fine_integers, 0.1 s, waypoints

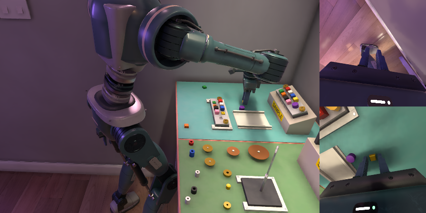R 509 -190 820, 0 0 -100, 72 70 0, 29. L -7 320 404, -3 -1 -100, 100 1 -3, 21. Base. Camera -357 -784 1454, 45 69 -57, 84 -54 1
50900,-19006,81956,12230,28932,-35,2861,-719,31961,40362,-22075,-22232,431,2059,0,0,0

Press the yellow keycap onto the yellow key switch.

50897,-18958,81959,12175,28952,-17,1261,-659,31927,40393,-22138,-22188,323,2059,-61,8,-12
